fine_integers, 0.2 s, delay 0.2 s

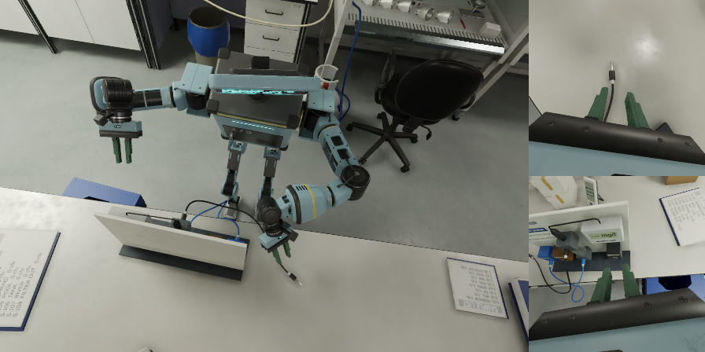R 463 -361 320, 64 12 -76, 17 -98 -1, 20. L 605 207 101, 43 41 -80, 70 -71 1, 32. Base. Camera 916 91 1123, -52 -1 -85, -17 98 10
46304,-36096,31999,-28662,-2426,-10689,1972,60492,20706,10052,-25714,-10652,-8580,3152,0,0,0

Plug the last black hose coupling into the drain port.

46337,-36114,31977,-28664,-2429,-10688,1972,62774,23947,7169,-24825,-11902,-8437,3152,16,-7,-1
